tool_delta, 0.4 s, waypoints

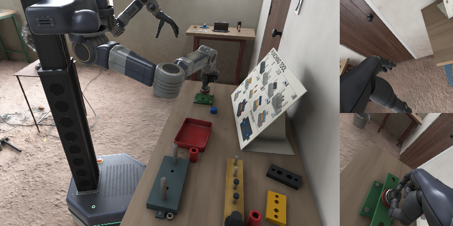R 182 534 1033, 0 100 0, 37 0 93, 8, tips 18 30 107, 18 63 108, 7 44 64, -10 40 57, -21 40 52. L -16 373 1382, 0 100 0, -99 0 -16, 96, tips 15 12 123, 21 -106 124, 4 -106 125, -13 -107 122, -28 -104 102. Base. Camera 1425, 0 55 83, 100 0 0

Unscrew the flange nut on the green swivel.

R501502498500500417492t501515492i504482490m500501499r500501499l500501499 L500500500500500500500 B500500500
